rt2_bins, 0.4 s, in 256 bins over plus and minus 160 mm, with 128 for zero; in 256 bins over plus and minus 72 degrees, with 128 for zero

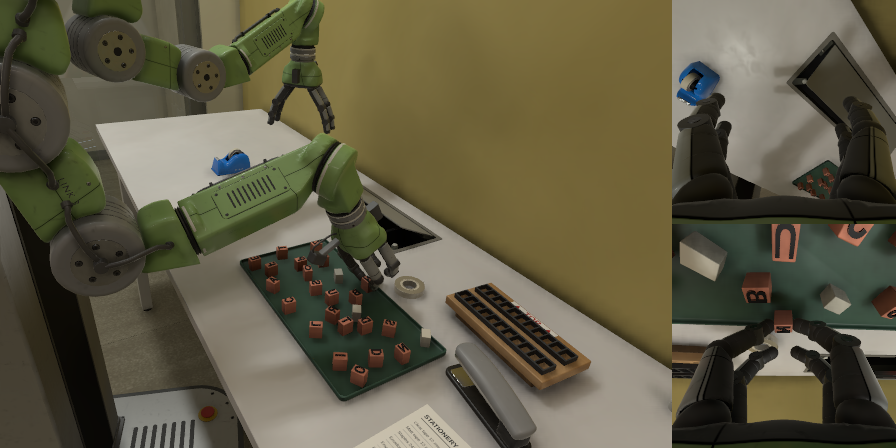R 470 -66 35, 42 19 -89, -41 91 0, 18, tips 18 -17 146, 18 17 146, -18 15 146, -18 -15 146. L 409 421 161, 0 0 -100, 86 -50 0, 126, tips 18 74 147, 18 -74 147, -18 -74 147, -18 74 147. Base. Camera 233 -716 504, 21 85 -48, 98 -21 6

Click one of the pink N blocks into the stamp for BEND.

0 128 128 131 128 128 128 253 128 130 126 128 125 126 128 124 126 128 132 126 128 128 128 128 128 128 0 128 128 128 128 128 128 128 128 128 128 128 128 128 128 128
